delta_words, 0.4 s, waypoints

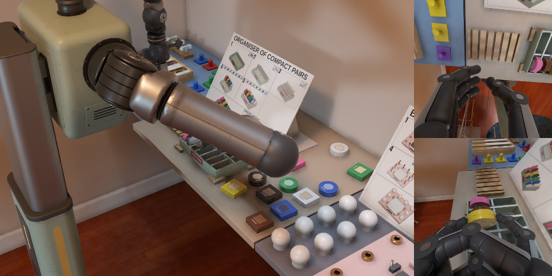R -45 942 1454, -38 55 75, 88 -5 48, 49, tips 0 -36 139, 23 -43 47, 0 31 147, -23 -44 44. L -184 853 1661, 0 100 0, 54 0 -84, 10, tips 0 15 145, 23 -13 147, 0 -13 147, -23 -13 146. Base. Camera 1020, -2 55 84, 100 3 0

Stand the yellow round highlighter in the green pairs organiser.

R down 6 tipright 1 close 15t500506499i500501498m500486497r500501498 L right 0 tipaway 0 close 1t500499500i500501499m500501499r500500500 B500500500
